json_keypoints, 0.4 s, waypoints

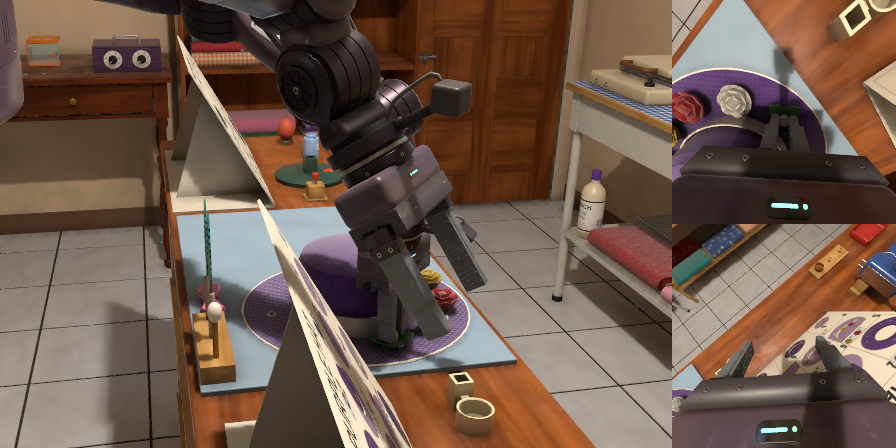R 610 -305 244, 52 -24 -82, -42 -91 0, 89. L 583 25 38, 1 0 -100, -52 -86 0, 14. Base. Camera 517 -929 546, -1 93 -36, 100 2 2
{"right": {"points": [547.8, -276.8, 343.0, 632.5, -255.5, 244.2, 586.9, -355.0, 244.3]}, "left": {"points": [582.6, 25.5, 158.2, 574.7, 10.8, 38.2, 592.2, 39.8, 38.2]}, "base": [0.0, 0.0, 0.000]}

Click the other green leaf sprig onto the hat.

{"right": {"points": [549.8, -276.5, 342.3, 634.4, -255.3, 243.4, 588.7, -354.8, 243.6]}, "left": {"points": [582.6, 26.2, 162.2, 576.7, 15.1, 42.2, 590.3, 37.6, 42.3]}}
